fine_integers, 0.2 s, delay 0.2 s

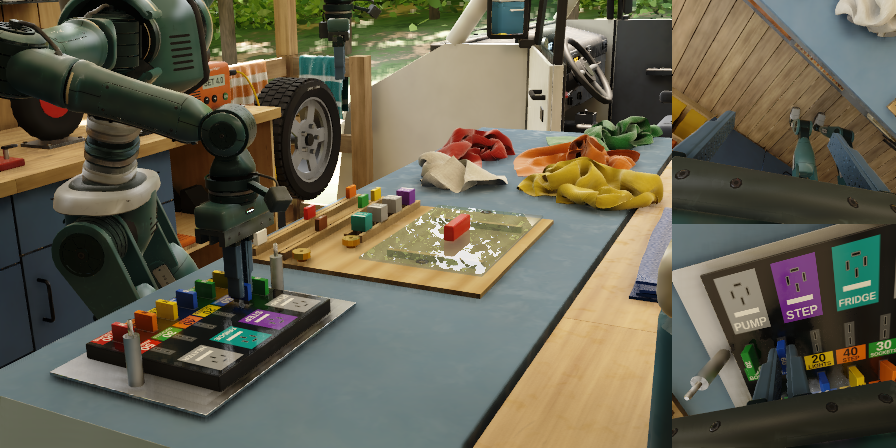R 296 -579 52, 0 0 -100, -46 -89 0, 8. L 411 326 234, 0 0 -100, 0 -100 0, 110. Base. Camera 468 -1590 435, -4 96 -29, 100 3 -3
29609,-57935,5159,-30528,7358,-43,765,41091,32598,23387,31411,5,10,11000,0,0,0

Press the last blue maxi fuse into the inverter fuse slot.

29655,-57944,2881,-30530,7347,-6,0,41123,32545,23379,31417,6,4,11000,-20,-12,-1
